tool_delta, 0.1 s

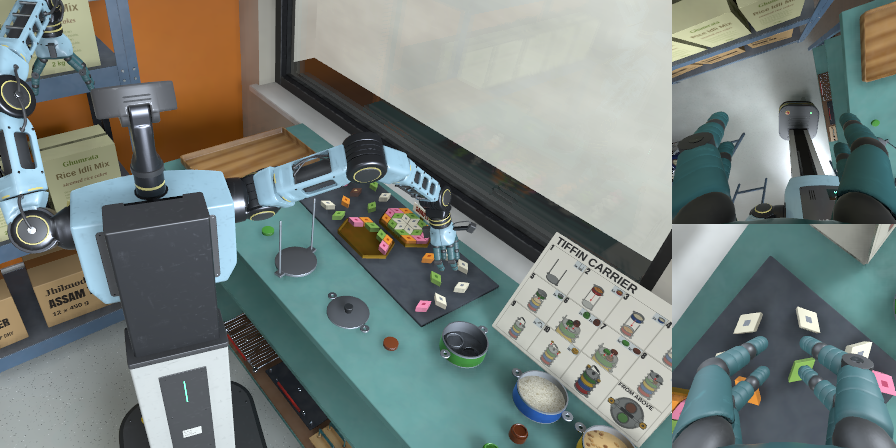R 400 1010 1125, 35 93 -10, -27 0 -96, 32, tips 19 -24 131, 19 24 131, -19 24 131, -19 -24 131. L -657 645 1309, 0 100 0, 94 0 35, 112, tips 19 66 131, 19 -66 131, -19 -66 131, -19 66 131. Base. Camera 1083, 5 62 78, 100 -8 0

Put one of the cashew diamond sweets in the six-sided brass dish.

R547524521506498484501t500500500i500500500m500500500r500501500 L500500500500500500500
